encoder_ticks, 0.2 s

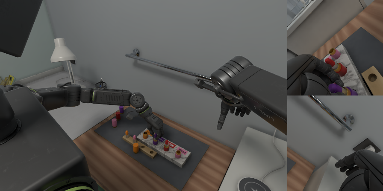R joints 120 49 -110 112 -104 69 -113, 540 -174 1134, 0 0 -100, 100 0 0, 81, tips 13 -10 103, 18 89 104, 3 90 105, -11 90 102, -24 88 86. L joints 57 39 -73 83 91 -50 -44, 538 108 859, 3 -3 -100, -26 97 -4, 6, tips 13 -31 104, 20 -50 104, 4 -50 104, -9 -36 47, -18 -35 43. Torso joints 757. Base. Camera 79 -296 1478, 58 61 -54, 72 -70 -1
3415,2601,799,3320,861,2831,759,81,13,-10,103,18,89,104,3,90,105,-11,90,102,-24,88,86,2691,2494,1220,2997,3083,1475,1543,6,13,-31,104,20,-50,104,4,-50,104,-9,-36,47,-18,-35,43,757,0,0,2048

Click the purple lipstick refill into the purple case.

3413,2598,799,3314,863,2830,756,81,13,-10,103,18,89,104,3,90,105,-11,90,102,-24,88,86,2681,2484,1218,2975,3086,1480,1525,0,16,-56,93,18,-37,99,4,-38,98,-9,-36,47,-18,-35,43,757,0,0,2048
